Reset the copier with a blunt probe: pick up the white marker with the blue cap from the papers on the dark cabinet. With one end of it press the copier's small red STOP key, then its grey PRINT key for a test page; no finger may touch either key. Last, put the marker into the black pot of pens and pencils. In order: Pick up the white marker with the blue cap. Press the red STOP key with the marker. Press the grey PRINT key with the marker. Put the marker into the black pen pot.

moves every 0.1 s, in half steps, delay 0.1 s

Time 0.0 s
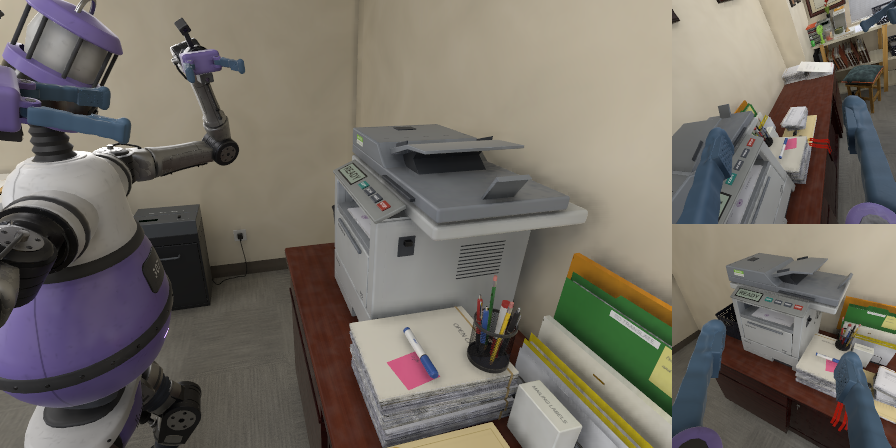C525 R425516373573525564559524423100e392560283 L430507468557514419418514445100e399569553

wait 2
R504498498503500503500
R511494494507500507500
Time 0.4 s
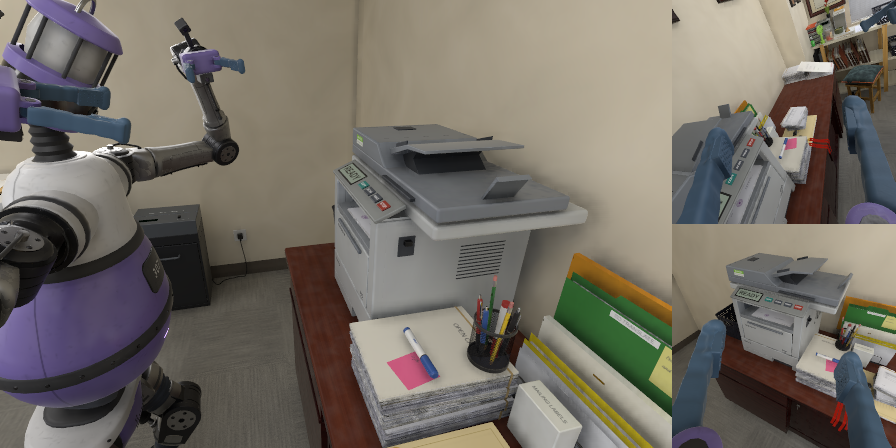C525 R425516373573525564559524423100e392560283 L430507468557514419418514445100e399569553

R519490488512498511500
R527486484518498516500
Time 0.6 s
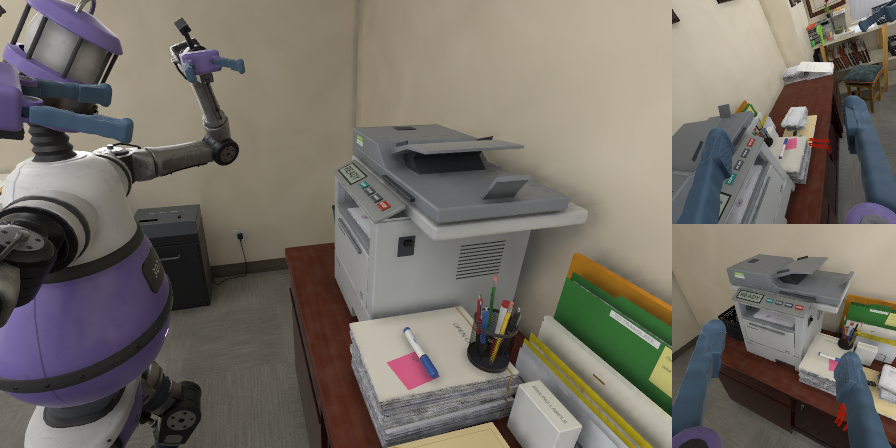C525 R426515373572525564558528424100e393560283 L430507468557514419418514445100e399569553

R537484482521498521500
R546484479526498525500
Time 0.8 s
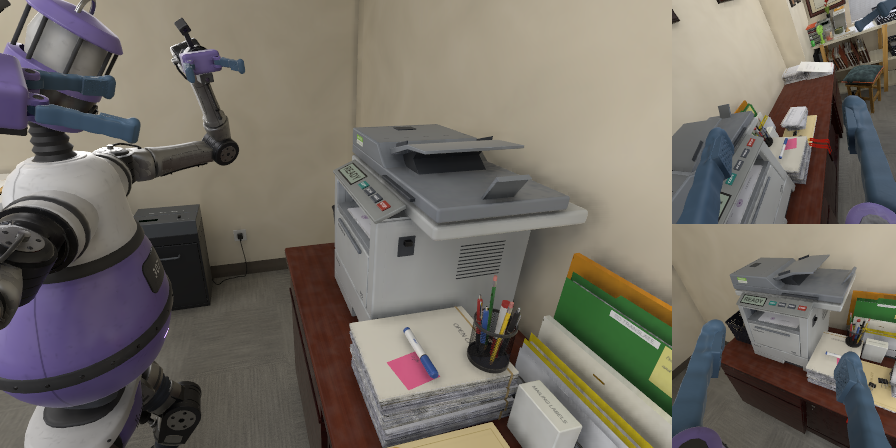C525 R430513371570525567556539427100e395562284 L430507468557514419418514445100e399569553

R557486476529498531500
R571492475530498535500
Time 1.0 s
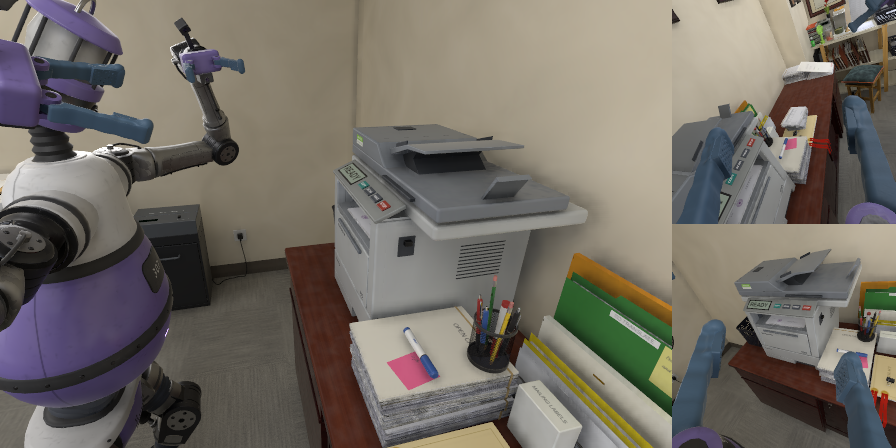C525 R435512368566525571552552432100e398564284 L430507468557514419418514445100e399569553

R582498474532498539500
R594506476534498543500
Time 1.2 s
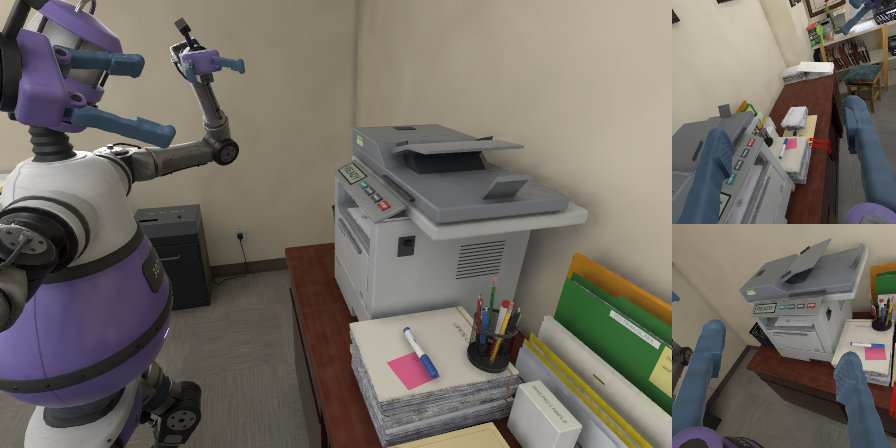C525 R444511365562526574545566440100e400565285 L430507468557514419418514445100e399569553

R605516481532500548500
R617530486531502552500
